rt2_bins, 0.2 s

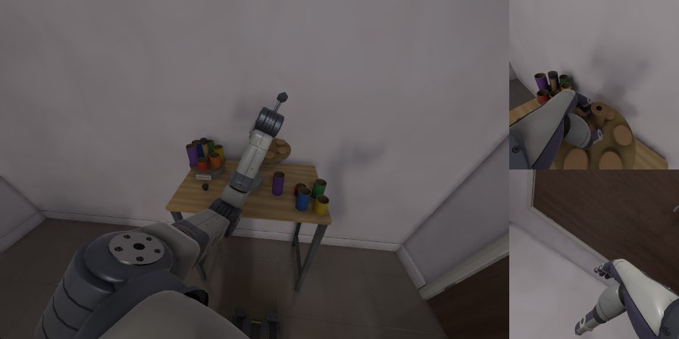R 536 -244 412, 88 47 11, 46 -88 5, 96, tips 15 -12 123, 21 106 124, 4 106 125, -13 107 122, -28 104 102. L 651 439 268, 68 -1 -73, -1 -100 0, 19, tips 15 -29 124, 24 -63 125, 7 -64 125, -10 -42 56, -22 -41 51. Head 41 37. Camera 116 56 589, 61 52 -60, 65 -76 0

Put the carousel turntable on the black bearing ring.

0 128 128 128 128 128 128 0 128 128 128 128 128 128 128 128 128 128 128 128 128 128 128 106 156 141 130 128 136 243 128 128 128 128 128 128 128 128 128 128 128 128 128 128 128 128 128
